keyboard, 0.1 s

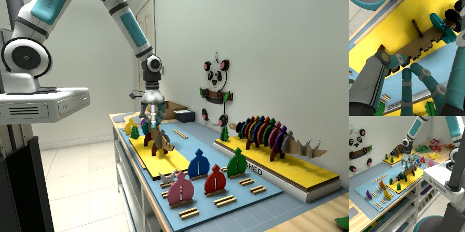R -94 217 824, 1 100 0, 92 -1 40, 14, tips 0 -15 146, 107 -34 134, 8 11 146, -9 12 147, -106 -35 135. Base. Camera 371, 0 22 97, 100 1 0

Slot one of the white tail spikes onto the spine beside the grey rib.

> a2 r13 w8 e2 index 2 0 -1 middle -1 1 1 little -2 -1 -1
